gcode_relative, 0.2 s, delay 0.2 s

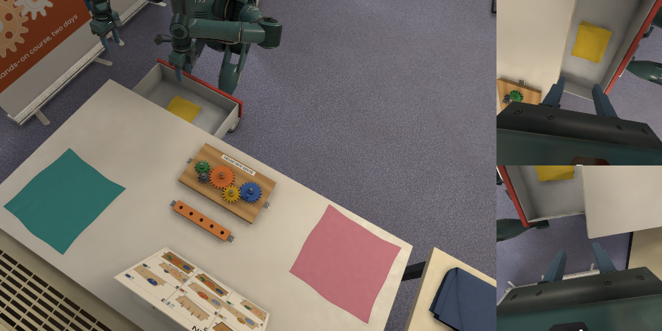R 417 -185 984, 10 0 -99, 99 -1 10, 50. L 417 142 984, 10 -1 -99, -99 1 -10, 51. Base. Camera 1107 673 1955, -41 -13 -90, -42 91 6

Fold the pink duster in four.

M100 (base) 1.6 22.9 -0.2
